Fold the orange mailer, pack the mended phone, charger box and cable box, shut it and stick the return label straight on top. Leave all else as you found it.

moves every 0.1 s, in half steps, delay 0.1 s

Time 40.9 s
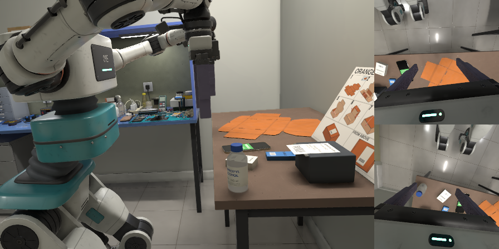C514 R506535410500600500498500600128e476479341 L520537514500600500498500600128e463481562

hold
B501500498
B502500493
B503500486
B505500479
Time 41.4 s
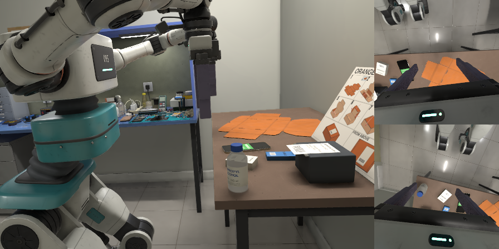C514 R506535409500600500499500600128e476479341 L521537513500600500499500600128e465481561

L501500498 B508500472
B510500465
R501500498 B511499459
R499500497 B512499453
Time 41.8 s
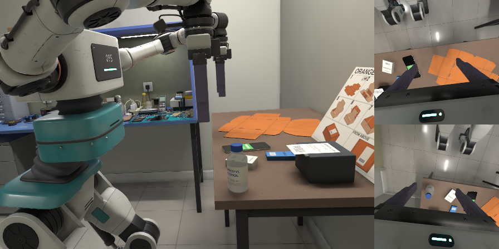C514 R506535398500600500509500600128e470479335 L531537501500600500509500600128e477481555

B513499448
L501500498 B515500443
B516499438
B518499433
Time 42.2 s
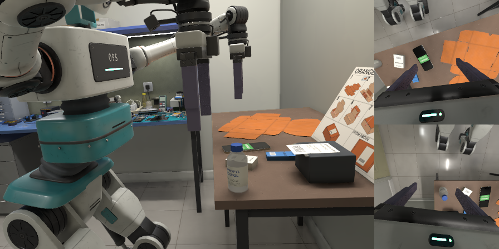C514 R503535383500600500523500597128e457479325 L543537481500600500523500597128e500481541

B519499429
B519499426
B520498423
R498500499 B521498421
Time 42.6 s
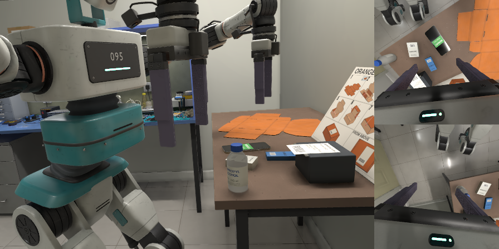C514 R494535359500600500546500589128e438479315 L557537444500600500546500589128e527481517

L499500497 B521498419
B521499418
B521499418
B521498418
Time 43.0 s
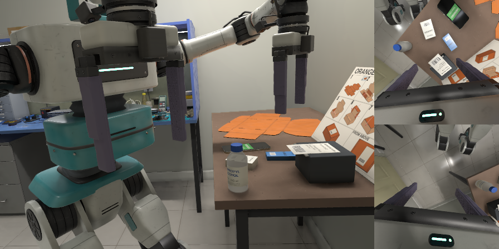C514 R481535340500600500565500576128e414479309 L561537409500600500565500576128e550481482

B521498419
B521498421
B521499422
B520499425
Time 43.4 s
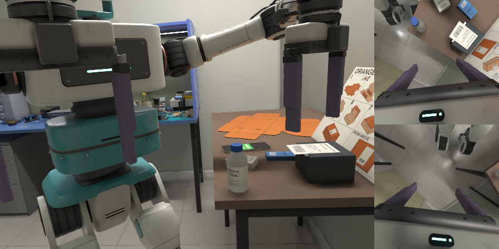C514 R459535321500600500583500555128e389479310 L555537365500600500583500555128e564481443

B519499428
B518499431
B516499435
L502500501 B515499441
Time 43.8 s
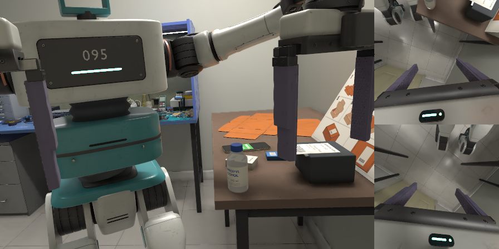C514 R439535310500600500594500535128e367479315 L542537332500600500594500535128e568481406

B514499446
B513499451
B512499456
B510500463
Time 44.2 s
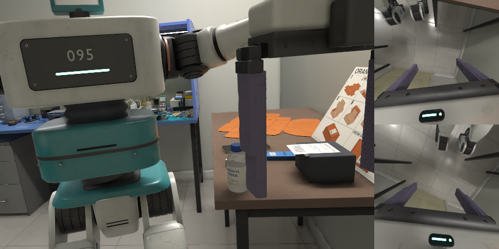C514 R423535306500600500598500519128e352479323 L528537310500600500598500520128e565481377

R502500501 B508500469
L502500501 B506500476
B504500483
R501500498 L502500501 B503500490
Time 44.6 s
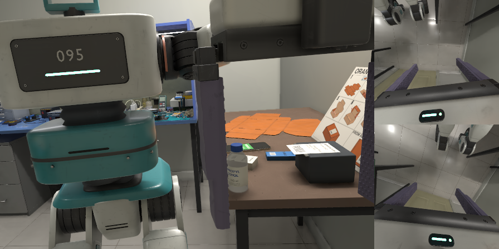C514 R414535305500600500599500511128e344479328 L519537300500600500599500511128e562481361

B501500496
L502500501 B496500498
B488500496
B480500492
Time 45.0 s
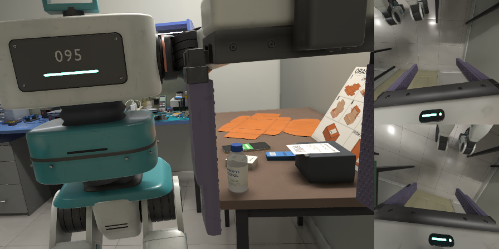C514 R412535305500600500600500509128e342479330 L518537299500600500600500509128e561481359

B473500489
B466501487
B459501484
R501498503 B453501482
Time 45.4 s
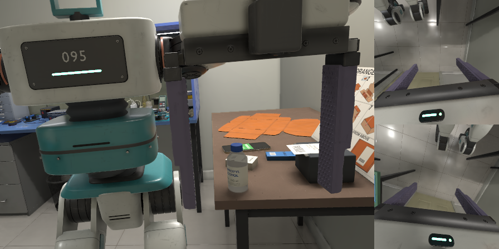C514 R408535317500600500600500506128e339479344 L513537308500600500600500506128e558481367

B447501480
B443501478
L499498502 B439501476
B436501475
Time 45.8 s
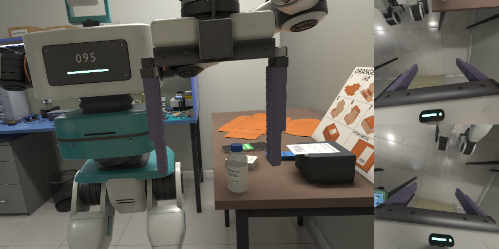C514 R400535346500600500600500499128e333479374 L504537329500600500600500499128e554481383

B433502474
L500500500 B431502474
B430502473
B430502473
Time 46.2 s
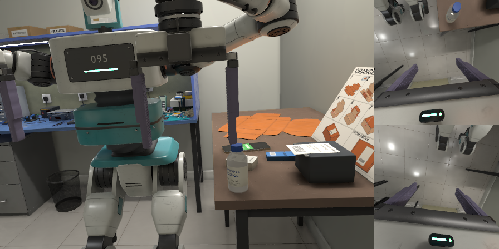C514 R394535375500600500600500492128e329479412 L497537351500600500600500492128e550481403

B432501473
R500500500 B434501474
B436502475
B439502477
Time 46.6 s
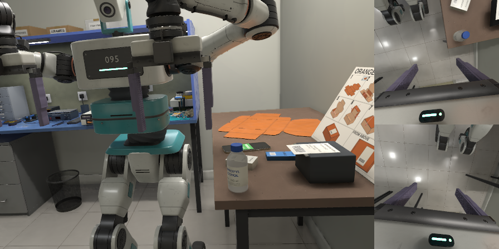C514 R389535410500600500599500484128e328479452 L489537377500600500599500484128e547481425

B443501479
B448501480
B454501482
B460500484
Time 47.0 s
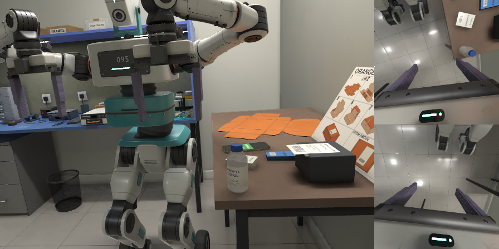C514 R388535442500600500597500476128e329479485 L485537402500600500597500477128e546481443

B467500487
B474500490
B481500493
B489500496
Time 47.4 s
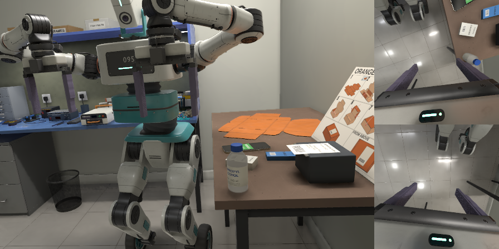C514 R388535458500600500596500473128e331479505 L484537414500600500596500473128e546481454

hold
L501502498
hold
hold
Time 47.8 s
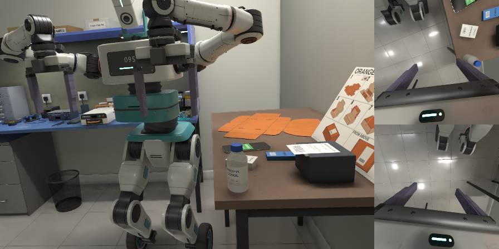C514 R388535460500600500596500472128e332479509 L484537415500600500596500473128e546481456

hold
B499500503
B497500511
B495500522
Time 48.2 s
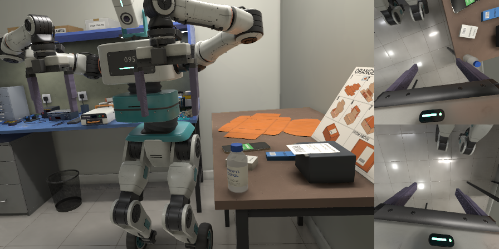C514 R389535459500600500596500473128e332479508 L485537416500600500596500473128e547481456

L502500501 B492500532
R503500499 B490500542
L502500501 B487499551
B486499559
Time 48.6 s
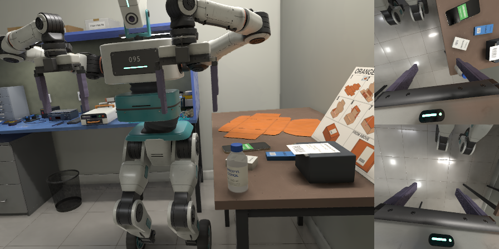C514 R400535456500600500599500484128e337479500 L500537424500600500599500484128e556481469

L502498501 B484499565
B483499570
L502500501 B482499574
B482499577
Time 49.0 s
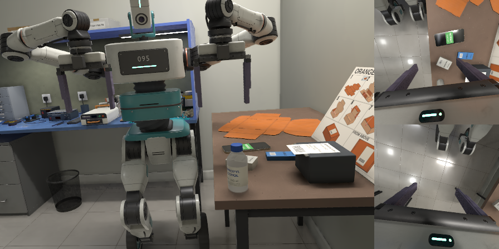C514 R419535455500600500600500502128e351479485 L523537441500600500600500502128e571481498

B481498577
B481498576
R500500500 B482499573
B484499569
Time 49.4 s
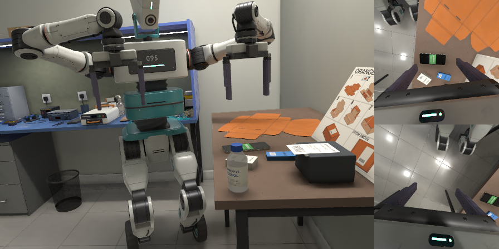C514 R446535458500600500596500528128e370479471 L551537473500600500596500528128e581481536

L500500500 B485499564
B486499558
B488500550
L498500499 B490500540
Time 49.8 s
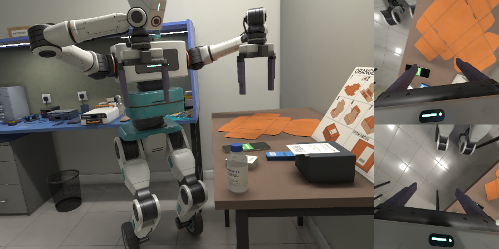C514 R465535465500600500589500546128e389479463 L565537500500600500589500546128e582481569

R498500499 L499500497 B493500530
B495500520
L499500497 B498500510
R498500499 B501500507
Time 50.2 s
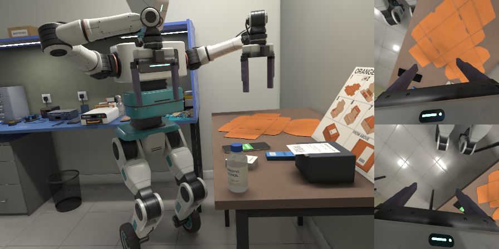C514 R472535469500600500585500553128e398479460 L569537511500600500585500553128e581481585

B505500513
B508500525
R504500500 L502502501 B511500538
B515500549
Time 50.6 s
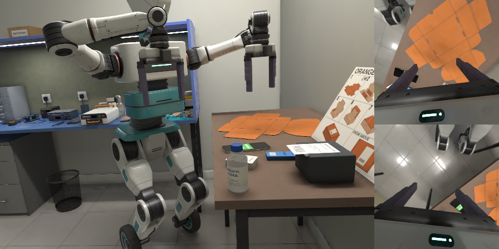C514 R477535469500600500582500557128e404479456 L572537515500600500582500557128e581481589

B518501558
L502500501 B520501565
B521502570
B522502573
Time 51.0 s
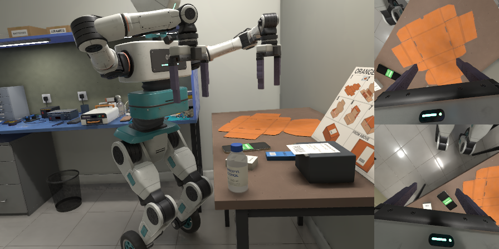C514 R501535469500600500571500570128e431479444 L586537531500600500571500570128e581481605

R502500501 B523502574
B523501574
B521501571
B519501565
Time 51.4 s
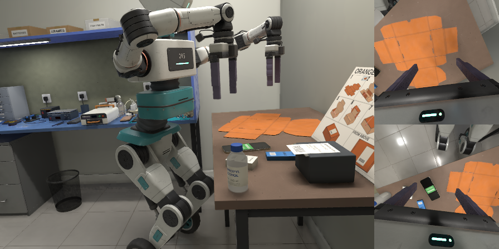C514 R534535478500600500551500586128e468479436 L600537559500600500551500586128e578481627

B518501558
R498500499 B516501550
B512501540
B508500528
